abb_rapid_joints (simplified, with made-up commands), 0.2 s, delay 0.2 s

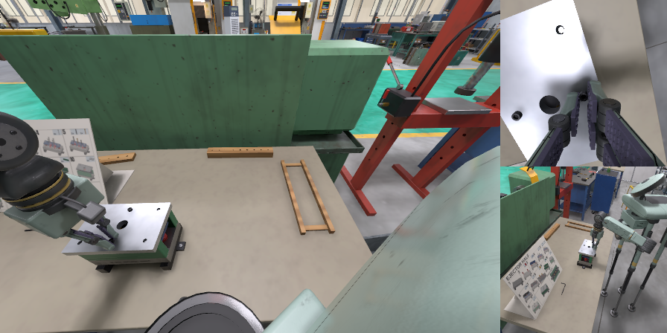R joints -88 106 60 126 58 102 96, 531 112 155, 0 -1 -100, -62 78 0, 8. Torso joints 618. Base. Camera 224 -48 504, 61 -42 -67, -57 -82 0
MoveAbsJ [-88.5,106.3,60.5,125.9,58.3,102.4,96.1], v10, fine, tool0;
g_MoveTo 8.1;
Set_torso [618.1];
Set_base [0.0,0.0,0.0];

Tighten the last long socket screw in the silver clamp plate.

MoveAbsJ [-88.6,107.6,61.1,125.9,58.3,101.4,114.6], v30, fine, tool0;
g_MoveTo 15.3;
Set_base [0.1,0.0,0.0];
